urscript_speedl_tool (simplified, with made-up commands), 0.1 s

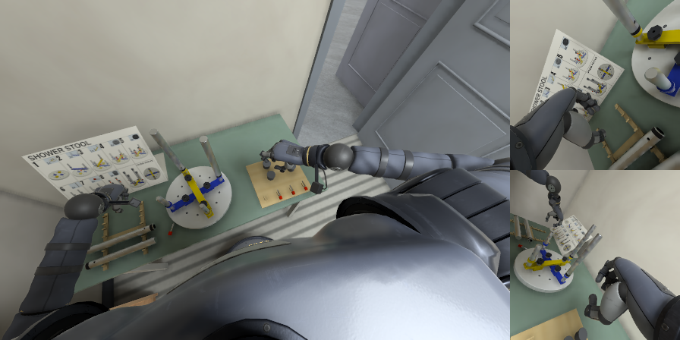R 54 518 296, -37 91 16, -84 -41 36, 14, tips 17 26 106, 17 67 107, 6 44 74, -10 40 66, -22 39 59. L -507 632 191, -30 94 -17, 23 -11 -97, 37, tips 15 -21 124, 24 -72 126, 6 -73 125, -10 -40 66, -22 -39 60. Base. Head -20 62. Camera 821, 0 88 47, 100 0 0

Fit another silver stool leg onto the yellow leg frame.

right: speedl(in_tool([0.000, 0.000, 0.000, 0.00, 0.00, 0.00]), a=5)
right: rq_move(217)
right: set_thumb([0.000, 0.000, 0.000])
right: set_index([0.000, 0.000, 0.000])
right: set_middle([0.000, 0.000, 0.000])
right: set_ring([0.000, 0.000, 0.000])
right: set_little([0.000, 0.000, 0.000])
left: speedl(in_tool([-0.071, 0.073, 0.164, 0.15, 0.66, -0.27]), a=5)
left: rq_move(158)
left: set_thumb([0.000, 0.000, 0.000])
left: set_index([0.000, 0.000, 0.000])
left: set_middle([0.000, 0.000, 0.000])
left: set_ring([0.000, 0.000, 0.000])
left: set_little([0.000, 0.000, 0.000])
set_base([0.000, 0.000, 0.00])
set_head([0.00, 0.00])
